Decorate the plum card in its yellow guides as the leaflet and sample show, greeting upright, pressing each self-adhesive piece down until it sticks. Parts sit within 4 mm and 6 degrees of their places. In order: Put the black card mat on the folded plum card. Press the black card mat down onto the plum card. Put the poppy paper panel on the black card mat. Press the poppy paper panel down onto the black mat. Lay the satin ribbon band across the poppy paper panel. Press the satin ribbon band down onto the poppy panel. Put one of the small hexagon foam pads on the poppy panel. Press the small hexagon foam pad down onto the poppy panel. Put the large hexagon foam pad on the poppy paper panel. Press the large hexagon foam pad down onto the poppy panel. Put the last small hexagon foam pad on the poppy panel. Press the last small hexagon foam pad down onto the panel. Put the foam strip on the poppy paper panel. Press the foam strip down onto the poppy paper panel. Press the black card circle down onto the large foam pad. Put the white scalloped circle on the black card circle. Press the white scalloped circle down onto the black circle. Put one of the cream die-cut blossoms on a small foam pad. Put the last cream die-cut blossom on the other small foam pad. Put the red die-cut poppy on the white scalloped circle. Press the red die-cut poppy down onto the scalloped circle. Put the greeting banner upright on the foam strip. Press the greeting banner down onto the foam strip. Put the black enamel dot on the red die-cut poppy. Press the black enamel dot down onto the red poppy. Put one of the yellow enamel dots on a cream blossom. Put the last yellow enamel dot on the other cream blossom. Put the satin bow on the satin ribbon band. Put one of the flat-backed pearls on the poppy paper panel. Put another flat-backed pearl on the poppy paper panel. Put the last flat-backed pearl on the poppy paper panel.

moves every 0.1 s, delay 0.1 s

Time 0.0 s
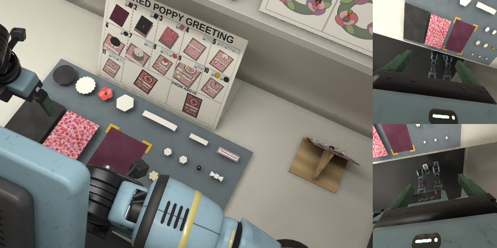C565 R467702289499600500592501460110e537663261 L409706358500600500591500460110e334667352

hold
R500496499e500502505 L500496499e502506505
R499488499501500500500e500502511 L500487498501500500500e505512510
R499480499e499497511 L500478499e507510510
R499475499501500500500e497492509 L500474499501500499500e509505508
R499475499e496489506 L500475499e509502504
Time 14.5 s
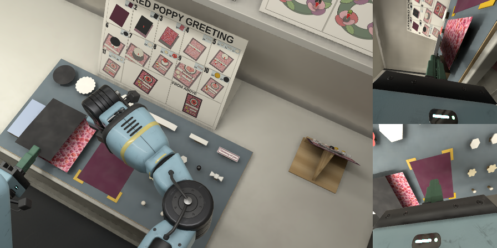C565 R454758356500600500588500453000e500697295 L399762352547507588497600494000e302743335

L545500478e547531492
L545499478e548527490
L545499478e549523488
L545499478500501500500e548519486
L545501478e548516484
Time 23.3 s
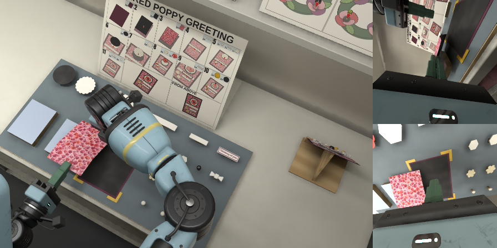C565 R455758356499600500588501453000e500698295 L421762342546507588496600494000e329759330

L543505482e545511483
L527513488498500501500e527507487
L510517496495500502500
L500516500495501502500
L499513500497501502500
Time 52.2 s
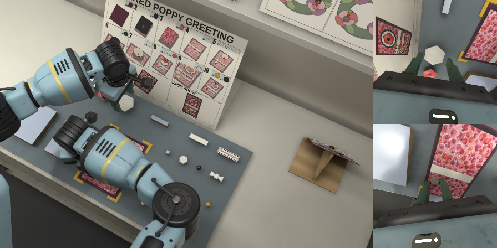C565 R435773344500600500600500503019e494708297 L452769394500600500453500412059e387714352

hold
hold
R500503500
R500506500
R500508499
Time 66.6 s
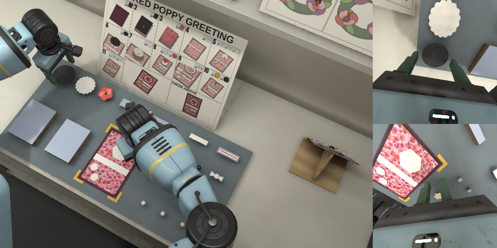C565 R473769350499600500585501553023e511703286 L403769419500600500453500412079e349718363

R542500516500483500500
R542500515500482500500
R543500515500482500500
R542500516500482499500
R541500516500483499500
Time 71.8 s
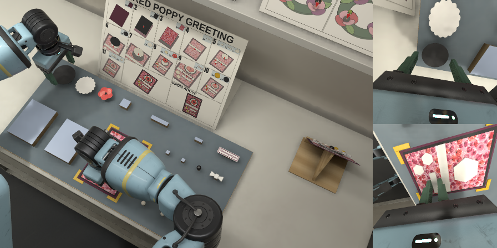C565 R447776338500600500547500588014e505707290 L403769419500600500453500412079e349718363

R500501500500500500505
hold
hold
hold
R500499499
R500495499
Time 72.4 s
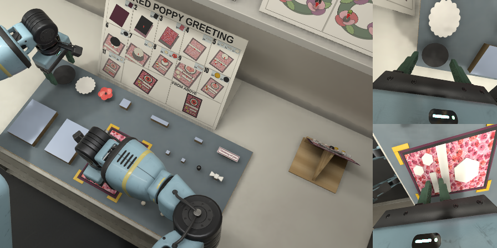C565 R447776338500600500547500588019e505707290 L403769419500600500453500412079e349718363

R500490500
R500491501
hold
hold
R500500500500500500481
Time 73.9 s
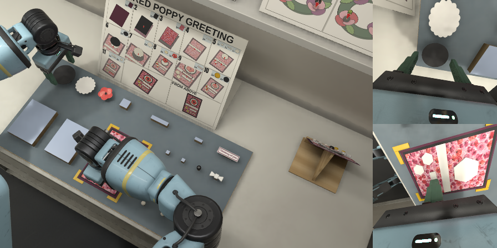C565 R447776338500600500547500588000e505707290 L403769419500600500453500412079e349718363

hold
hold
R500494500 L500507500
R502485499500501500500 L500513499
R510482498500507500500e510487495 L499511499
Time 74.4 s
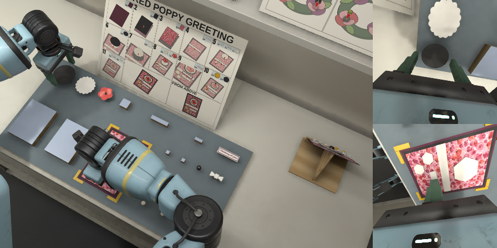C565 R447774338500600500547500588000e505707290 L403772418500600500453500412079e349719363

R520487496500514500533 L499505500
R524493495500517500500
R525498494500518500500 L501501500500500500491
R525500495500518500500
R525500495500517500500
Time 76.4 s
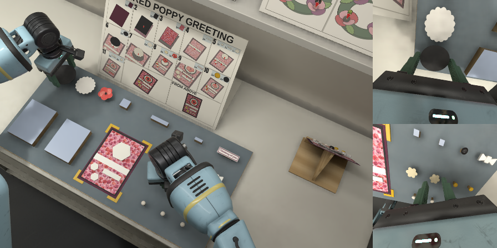C565 R490769329500600500600500503033e528703263 L406770414500600500453500412070e349720363

L528499463e506508496
L528500464e510509495
L528501464e512509495
L528501463
L528500463
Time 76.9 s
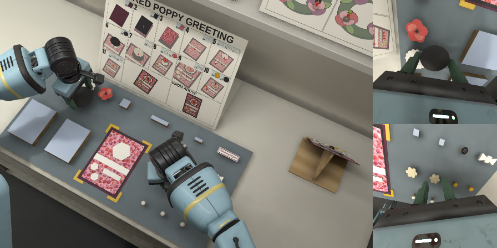C565 R490769329500600500600500503033e528703263 L421769395500600500453500412070e352724361

L528500463
L529500463
L528500464
L528500464
L528500463
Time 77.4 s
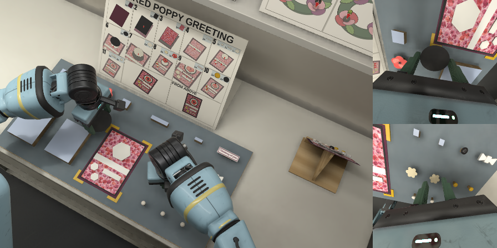C565 R490769329500600500600500503033e528703263 L437769375500600500453500412070e362728357

L528501463
L527505464
L526509466
L516507479
L506503493
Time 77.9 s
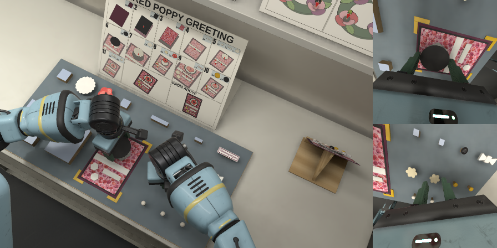C565 R490769329500600500600500503033e528703263 L451772356500600500453500412070e375731350

hold
L499500500
hold
L500501500
L500507501
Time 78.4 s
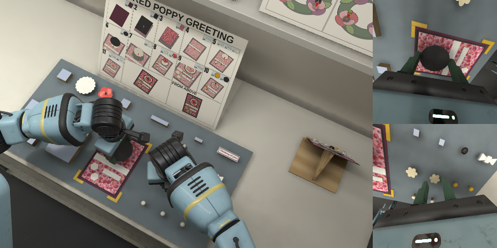C565 R490769329500600500600500503033e528703263 L452772356500600500453500412070e376732349

L500512501
L500510500
L500505500
hold
L500500500500500500505
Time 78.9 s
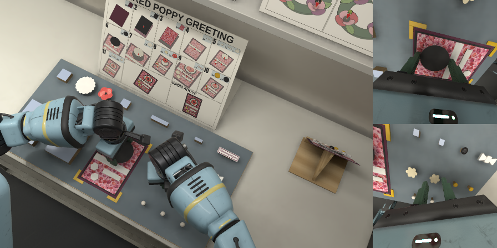C565 R490769329500600500600500503033e528703263 L452776356500600500453500412070e376733349

L500500500
L500499500
L500494500
L500489500
L500492501
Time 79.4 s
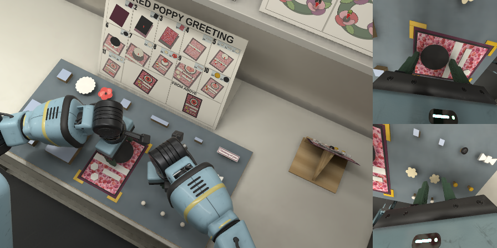C565 R490769329500600500600500503033e528703263 L452775356500600500453500412075e376733349

L500497500
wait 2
L500500500500500500460
L500500500500500500460
L500500500500500500460
L500500500500500500460
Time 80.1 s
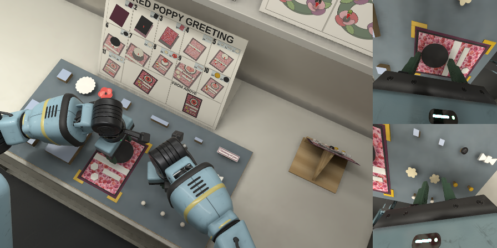C565 R490769329500600500600500503033e528703263 L452773356500600500453500412060e376732349

L500500500500500500469
hold
hold
hold
L500501500
L500504500
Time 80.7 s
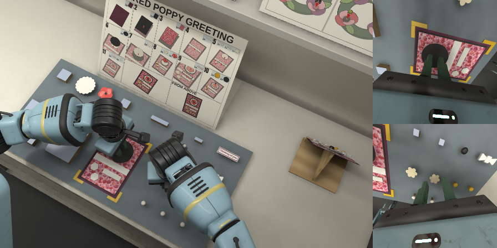C565 R490769329500600500600500503033e528703263 L452773356500600500453500412014e376732349

L500507500
L500508500
L500507500
L500504500
hold
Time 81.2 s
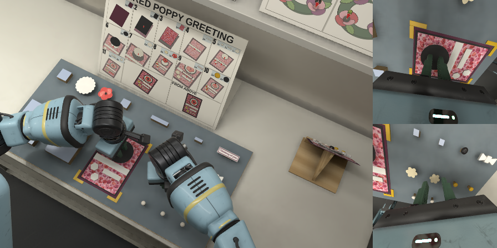C565 R490769329500600500600500503033e528703263 L452775356500600500453500412014e376733349

hold
hold
L500494500
L498485503
L491482518
L481488533500500500540
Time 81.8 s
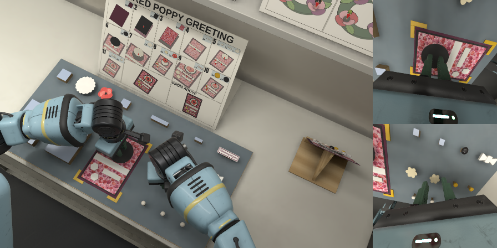C565 R490769329500600500600500503033e528703263 L451773357500600500453500412014e376732349

L476494542500500500540
L476498542500500500540
L477500541500500500534
L477500541e483489512
L476500541
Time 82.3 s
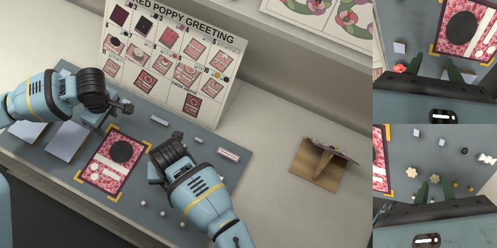C565 R490769329500600500600500503033e528703263 L439769377500600500453500412066e367728356

L475500542
L476500541
L477500541
L477501541
L478500538
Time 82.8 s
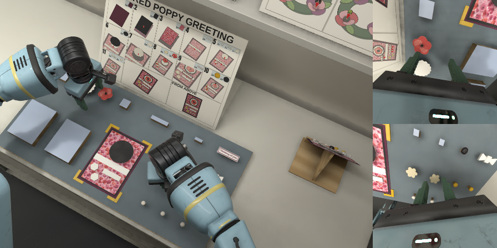C565 R490769329500600500600500503033e528703263 L426769399500600500453500412071e360722360

L486500524
L495500508
hold
hold
L500501500
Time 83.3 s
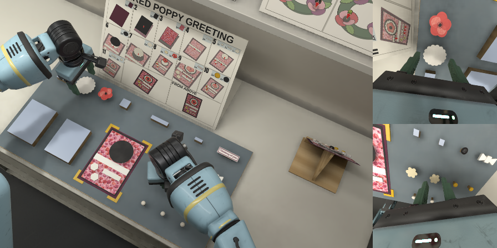C565 R490769329500600500600500503033e528703263 L420769409500600500453500412071e360719362

hold
L500504500
L500510499
L500512499
L500508500
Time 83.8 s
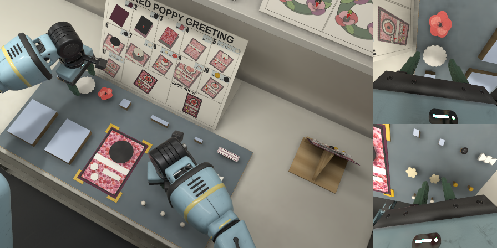C565 R490769329500600500600500503033e528703263 L420771409500600500453500412071e360720361

L500504500
L500502500
hold
hold
L500500500500500500491
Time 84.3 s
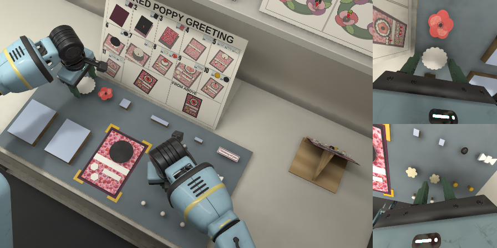C565 R490769329500600500600500503033e528703263 L420774409500600500453500412071e360721361

hold
hold
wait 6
L500499500
L500497500
L500494500
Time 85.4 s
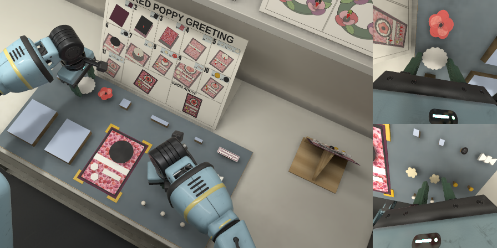C565 R490769329500600500600500503033e528703263 L420774409500600500453500412062e360721361

L500493500
L500492500
L502492497
L510495483
L519498467
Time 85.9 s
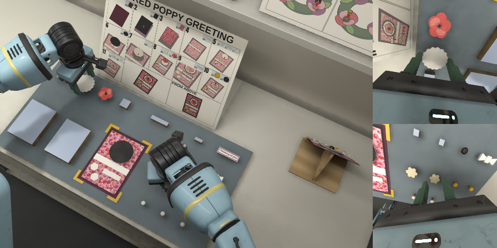C565 R490769329500600500600500503033e528703263 L421770408500600500453500412062e360720362

L524500459
L524500458
L524500459
L524500459e512506493
L524500459e514505493
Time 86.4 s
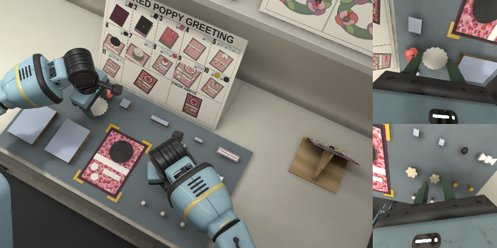C565 R490769329500600500600500503033e528703263 L434769387500600501453501412062e362725358

L524500459
L524501458
L524500459
L523505459
L522509461
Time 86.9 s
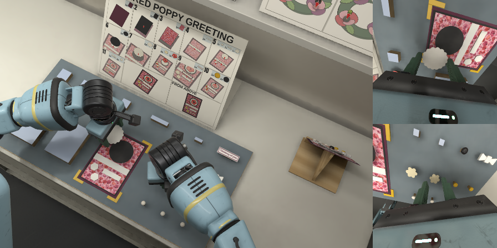C565 R490769329500600500600500503033e528703263 L447770365500600500453500412062e371729354

L514507476
hold
hold
hold
hold
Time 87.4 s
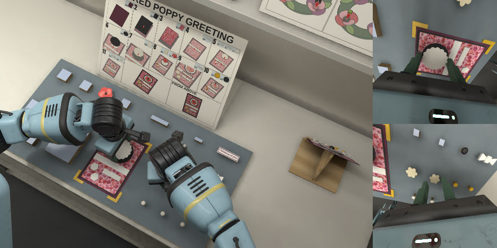C565 R490769329500600500600500503033e528703263 L452772356500600500453500412062e377731350

hold
L500505499
L499509499
L499509500
L500505501
hold
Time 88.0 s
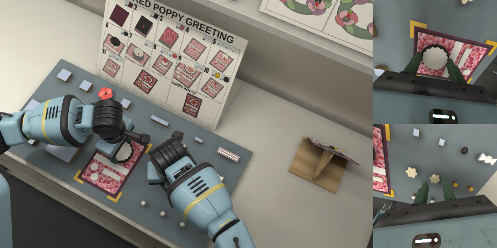C565 R490769329500600500600500503033e528703263 L451775356500600500453500412062e376732349

L501500499500500500505
hold
L500499500
L499496501
L500492500
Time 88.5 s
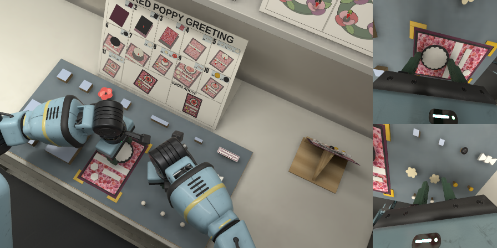C565 R490769329500600500600500503033e528703263 L452775356500600500453500412067e376733349

L500493500
hold
hold
L500500500500500500460
L500500500500500500460
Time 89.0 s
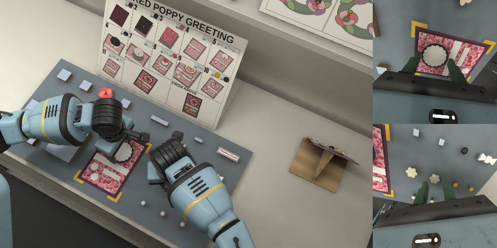C565 R490769329500600500600500503033e528703263 L451773356500600500453500412067e376732349

L500500500500500500460
L500500500500500500468
hold
hold
hold
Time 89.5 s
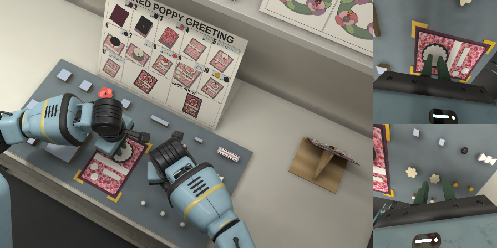C565 R490769329500600500600500503033e528703263 L451773356500600500453500412014e376732349

L500503500
L500507500
L500509500
L500507500
L500504500
hold
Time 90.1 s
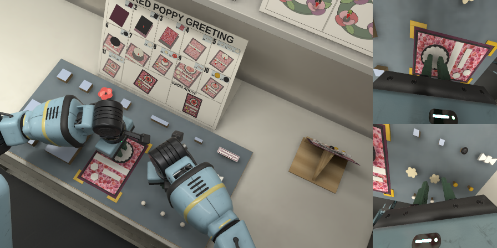C565 R490769329500600500600500503033e528703263 L451775356500600500453500412014e376733349

hold
R500508501 L500495500
R500514500 L499486503
R500512500e499502501 L495483518
R500505500 L490487534500500500539
